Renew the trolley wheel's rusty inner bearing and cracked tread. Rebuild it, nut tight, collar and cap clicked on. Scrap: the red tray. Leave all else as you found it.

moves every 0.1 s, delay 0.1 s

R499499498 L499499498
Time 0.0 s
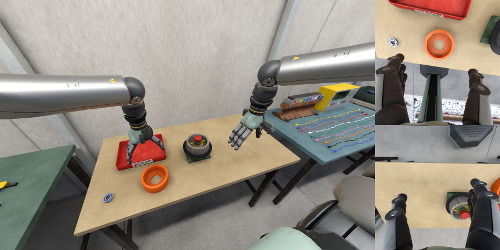C536 R571596356500600499408500462126t500425645i523574647m500574647r477574647e609498295 L456604346500600500592500538126t500576645i523426647m500426647r477426647e420512282 E477536

R500496498 L499497498
R500490498e498491502 L499490499e502493501
R499482499e498483503 L500482499e502484502
R499476498e498478503 L500476498e502478501
R500473498e498477501 L499473497e503477500
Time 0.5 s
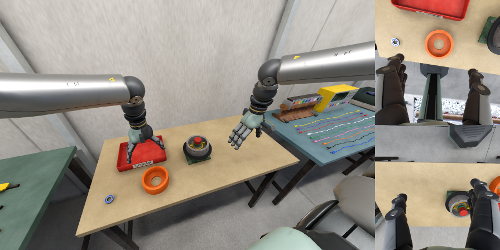C536 R571595356500600499408500462126t500425645i523574647m500574647r477574647e609499295 L456603346500600500592500538126t500576645i523426647m500426647r477426647e421513282 E477536

R500476498e498478502 L499476498e502480501
R499476498e498478502 L500477499e502480501
R499479498e498479503 L499479499e502481502
R499481499e498480503 L499481498e502481502
R500485499e499483505 L500486498e501484503
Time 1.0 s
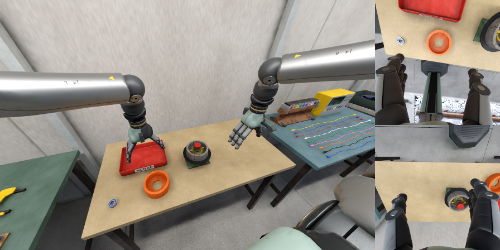C536 R571595356500600499408500462126t500425645i523574647m500574647r477574647e609499295 L456602346500600500592500538126t500576645i523426647m500426647r477426647e421512282 E477536

Re499491504 L500493498
R499498498
hold
hold
hold
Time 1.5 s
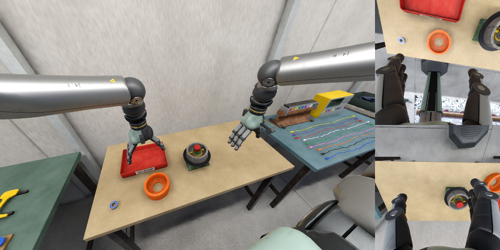C536 R571596356500600499408500462126t500425645i523574647m500574647r477574647e609498295 L456604346500600500592500538126t500576645i523426647m500426647r477426647e421512282 E477536

hold
B504496499
B512488497
B521479495
B528471493
B535464491
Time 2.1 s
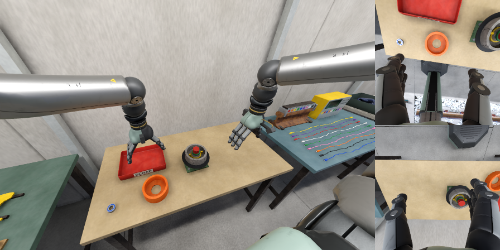C536 R571595357500600500408500462126t500425645i523574647m500574647r477574647e610499298 L457604347500600501592499538126t500576645i523426647m500426647r477426647e422512285 E477536

B539459490
B543456489
B544454489
B545454488
B542457489
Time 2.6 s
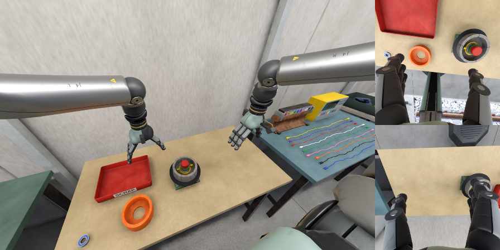C536 R571596356500600499408500462126t500425645i523574647m500574647r477574647e609498295 L456604346500600500592500538126t500576645i523426647m500426647r477426647e421512282 E477536

B540460490
B536464491
B530469492
B522477494
B514486497
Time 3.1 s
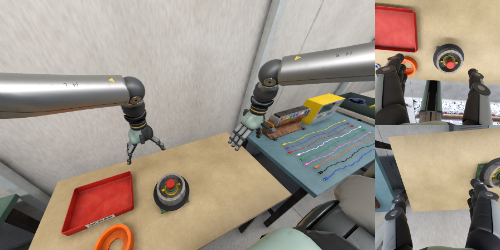C536 R571596355500600499408499462126t500425645i523574647m500574647r477574647e609498293 L456604345500600500592500538126t500576645i523426647m500426647r477426647e419511280 E477536

B506494499
hold
hold
hold
R502501501
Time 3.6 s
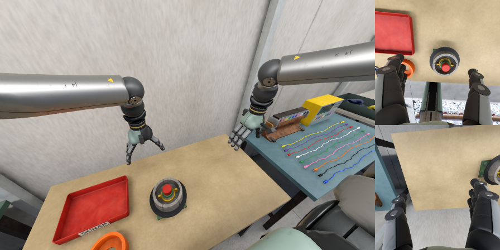C536 R571595356500600499408500462126t500425645i523574647m500574647r477574647e609498295 L456604346500600500592500538126t500576645i523426647m500426647r477426647e420511282 E477536

hold
hold
L498499498
hold
hold
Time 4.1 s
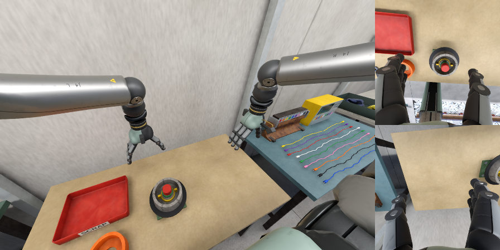C536 R571596356500600499408500462126t500425645i523574647m500574647r477574647e609498295 L456604346500600500592500538126t500576645i523426647m500426647r477426647e420512281 E477536

E501501
E512516
E532542
E551566
E557574
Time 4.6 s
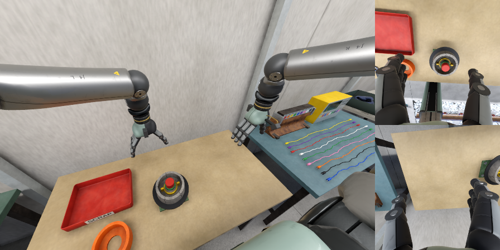C540 R577595354500600499406500466126t500425645i523574647m500574647r477574647e612497291 L462602349500600500594500534126t500576645i523426647m500426647r477426647e423510287 E480540

E546559
hold
hold
hold
hold
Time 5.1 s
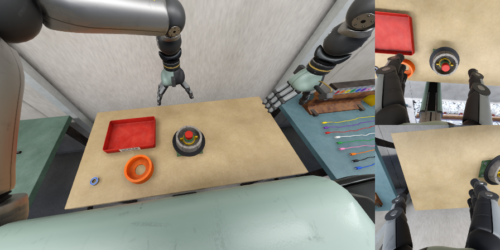C556 R602589339500600499401500487126t500425645i523574647m500574647r477574647e623492270 L489597360500600500599500513126t500576645i523426647m500426647r477426647e438505307 E492556

hold
hold
L499500498
L501504496t500496500i500504500m500504500r500504500
L503509492t500493500i500507500m500507500r500507500
L507517486t500490500i500510500m500510500r500510500
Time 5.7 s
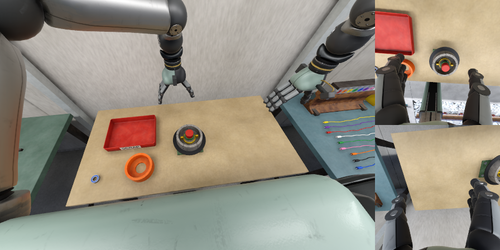C556 R603589339500600499401500488126t500425645i523574647m500574647r477574647e623492270 L490598360500600500599500512126t500575645i523427647m500427647r477427647e438505308 E493556

L511525481t500489500i500510500m500510500r500510500
L515533477t500491500i500510500m500510500r500510500
L517537474t500493500i500510500m500510500r500510500
L517538473t500494500i500511500m500511500r500511500
L516538473t500494500i500511500m500511500r500511500
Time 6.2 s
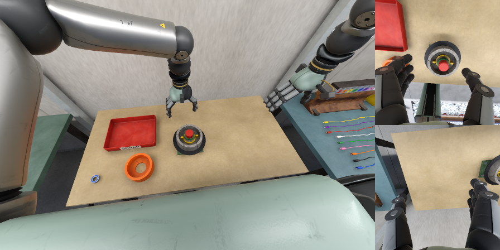C556 R603589339500600499401500488126t500425645i523574647m500574647r477574647e623491270 L497613350500600500599500512100t500561646i523443647m500443647r477443647e438513311 E493556

L515535475t500493500i500511500m500511500r500511500
L513529479t500492499i500511500m500511500r500511500
L508520485t500491499i500505500m500505500r500505500
L505512490t500491500i500505500m500505500r500505500
Lt500490500
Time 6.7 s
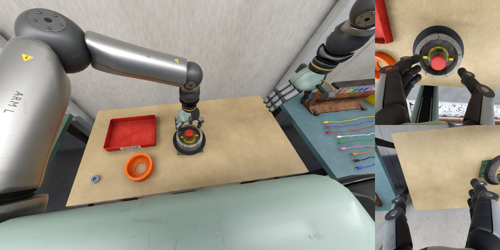C556 R603589339500600499401500488126t500425645i523574647m500574647r477574647e623491270 L504631338500600500599500512075t500551645i523458647m500458647r477458647e443524315 E493556

Lt500501500i500501500m500501500r500501500
L499499499t500491499i500506499m500506499r500506499
Lt500500499i500501500m500501500r500501500
Lt500496500
Lt500493500i500503500m500503500r500503500
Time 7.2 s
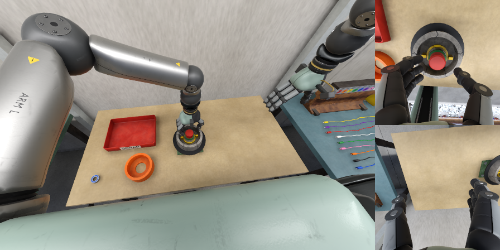C556 R603589339500600499401500488126t500425645i523574647m500574647r477574647e623491270 L505632337500600500599500512062t500543645i523463647m500463647r477463647e443525315 E493556

Lt500480497i500510499m500510499r500510499
Lt500498500i500499500m500499500r500499500
hold
hold
L498499498
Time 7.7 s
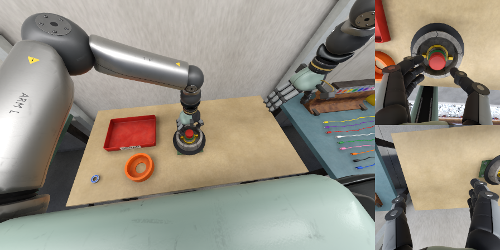C556 R603589339500600499401500488126t500425645i523574647m500574647r477574647e623491270 L505632337500600500599500512055t500537645i523463647m500463647r477463647e443525315 E493556

L498498498
hold
Lt500501500
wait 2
L499505499
L499511499
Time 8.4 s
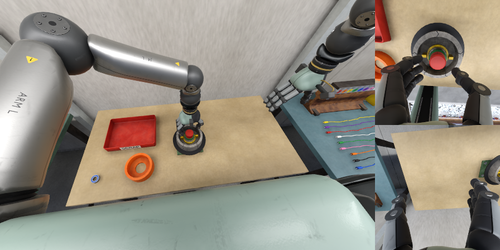C556 R603589339500600499401500488126t500425645i523574647m500574647r477574647e623491270 L505632337500600500599500512059t500539645i523462647m500462647r477462647e443524315 E493556

L500518499
L500522499
L500519499
L500512499
L499505499
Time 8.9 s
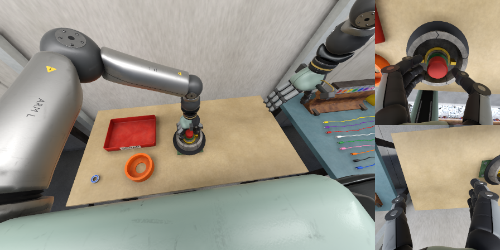C556 R603589339500600499401500488126t500425645i523574647m500574647r477574647e623491270 L505641337500600500599500512059t500539645i523462647m500462647r477462647e445531316 E493556

hold
hold
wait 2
Lt500497500i500504500m500504500r500504500
Lt500493500i500507500m500507500r500507500
Lt500490500i500510500m500510500r500510500
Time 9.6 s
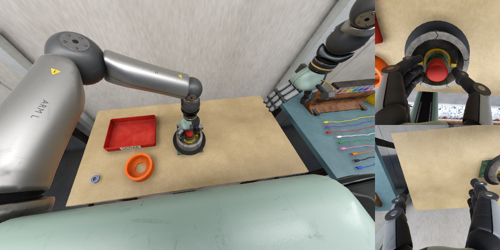C556 R603589339500600499401500488126t500425645i523574647m500574647r477574647e623491270 L505643337500600500599500512054t500537645i523465647m500465647r477465647e445532316 E493556

Lt500488500i500511500m500511500r500511500
Lt500488500i500512500m500512500r500512500
Lt500488500i500512500m500500499r500512500
Lt500487496i500505498m500508497r500505498
Lt500473488i500509495m500518494r500509495
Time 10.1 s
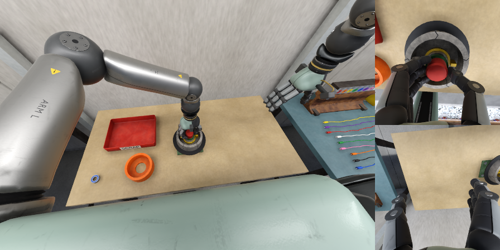C556 R603589339500600499401500488126t500425645i523574647m500574647r477574647e623491270 L505643337500600500599500512040t500527646i523480647m500470647r477480647e445532316 E493556

Lt500463480i500515493m500527492r500515493
Lt500465481m500527492r500514495
L497497498t500463480i500517494m500531490r500516494
L497494498
L497492498t500464481
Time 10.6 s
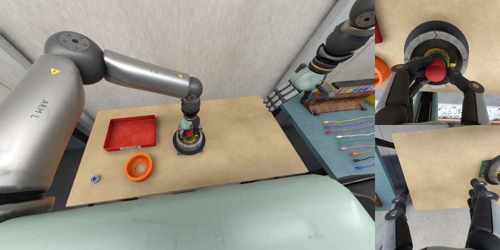C556 R603589339500600499401500488126t500425645i523574647m500574647r477574647e623491270 L505642337500600500599500512037t500524644i523481645m500469647r477482645e445532316 E493556

L498490499
L499487499
L500484499
L495484506
L485486518
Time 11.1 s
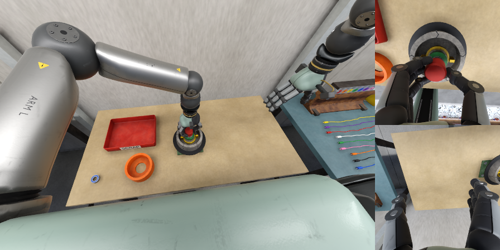C556 R603589339500600499401500488126t500425645i523574647m500574647r477574647e623491270 L505636337500600500599500512037t500524644i523481645m500469647r477482645e444528315 E493556

L477493530
L472502537
L470509540
L470513540
L472518537
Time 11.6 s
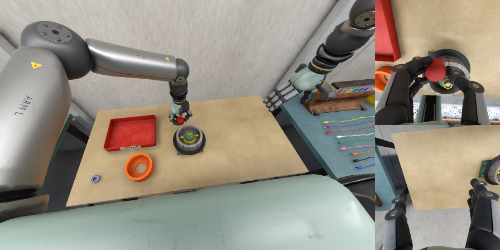C556 R603589339500600499401500488126t500425645i523574647m500574647r477574647e623491270 L490637358500600500599500512037t500524644i523481645m500469647r477482645e440529316 E493556

L475525534
L481534527
L487543517e512543504
L492546509e511548501
L496543503i500516495m500532489r500515495e512543498
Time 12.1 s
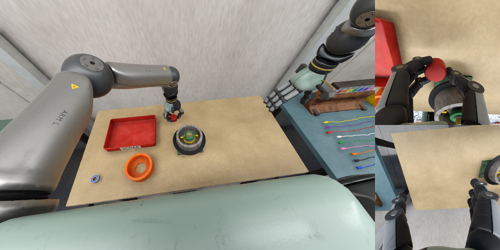C556 R603589339500600499401500488126t500425645i523574647m500574647r477574647e623492270 L481655371500600499599500512037t500524644i523481645m500469647r477482645e443542317 E493556

L499533499e511533497
L500521498e508523496
L500511498
hold
hold
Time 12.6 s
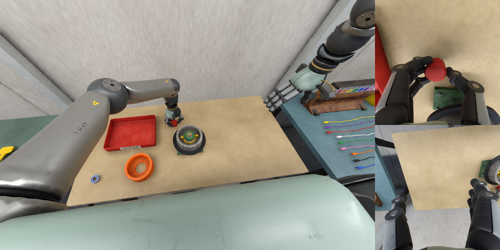C556 R603589339500600499401500488126t500425645i523574647m500574647r477574647e623491270 L481668372499600500599501512037t500524644i523481645m500469647r477482645e447558316 E493556

hold
L499499498500500499500
hold
hold
hold
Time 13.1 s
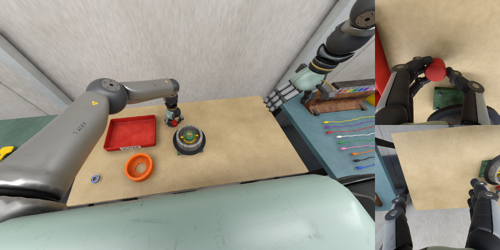C556 R603589339500600499401500488126t500425645i523574647m500574647r477574647e623491270 L481668372500600500599500512037t500524644i523481645m500469647r477482645e446558316 E493556

L501504499500500502500
L502509499500500503500
L502510499e516517495
L500510499501500501500e511517496
L499509498
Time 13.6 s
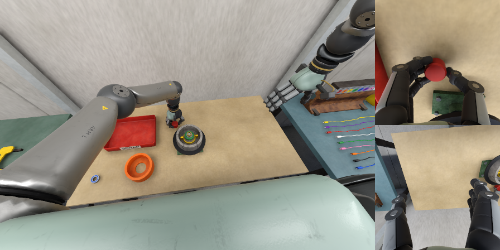C556 R603589339500600499401500488126t500425645i523574647m500574647r477574647e623491270 L481672372497600500599503512037t500524644i523481645m500469647r477482645e451562315 E493556

L499507498
hold
hold
L499501498
hold
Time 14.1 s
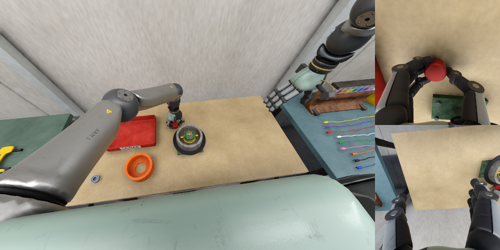C556 R603589339500600499401500488126t500425645i523574647m500574647r477574647e623491270 L482675372497600501599503512037t500524644i523481645m500469647r477482645e453565314 E493556

hold
Ri500502499r500502499
Ri500510496r500510496
Ri500517491r500517491 Lr500514496
Ri500515492r500515492
Ri500516490r500516490
Ri500515489r500515489
